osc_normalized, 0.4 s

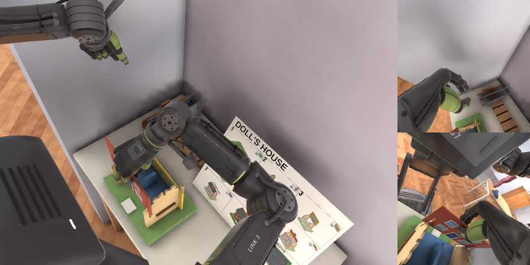R 315 34 1012, 5 19 -98, -84 53 6, 2, tips 15 38 124, 24 54 125, 6 55 125, -10 42 56, -22 42 51. L 523 159 1200, 28 -31 -91, -48 -86 15, 17, tips 15 -30 124, 24 -63 126, 6 -63 125, -10 -41 66, -21 -39 60. Base. Camera 7 -214 1744, 56 16 -81, 36 -93 7

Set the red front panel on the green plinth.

[0.006, -0.008, -0.182, 0.019, 0.020, 0.014, 0.99, 0.000, 0.000, 0.000, 0.000, 0.000, 0.000, 0.000, 0.000, 0.000, 0.000, 0.000, 0.000, 0.000, 0.000, 0.000, 0.000, 0.000, 0.000, 0.000, 0.000, 0.000, 0.63, 0.000, 0.000, 0.000, 0.000, 0.000, 0.000, 0.000, 0.000, 0.000, 0.000, 0.000, 0.000, 0.000, 0.000, 0.000, 0.000, 0.000, 0.000]
